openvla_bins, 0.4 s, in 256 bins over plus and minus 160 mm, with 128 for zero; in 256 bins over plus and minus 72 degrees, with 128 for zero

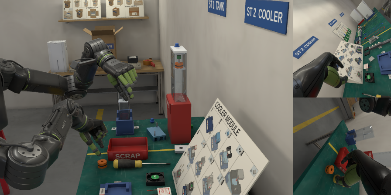R -167 182 1210, 47 85 24, 6 -31 95, 28, tips 15 17 124, 15 76 125, 6 44 75, -10 40 66, -21 39 60. L -61 -4 1112, 44 90 8, -45 14 88, 16, tips 15 -25 124, 15 -68 125, 6 -44 75, -10 -40 66, -22 -39 59. Base. Camera 1389, -3 -95 -31

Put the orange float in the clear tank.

130 144 132 128 128 128 75 128 128 128 128 128 128 128 128 128 128 128 128 128 128 128 128 128 128 128 128 128 42 128 128 128 128 128 128 128 128 128 128 128 128 128 128 128 128 128 128
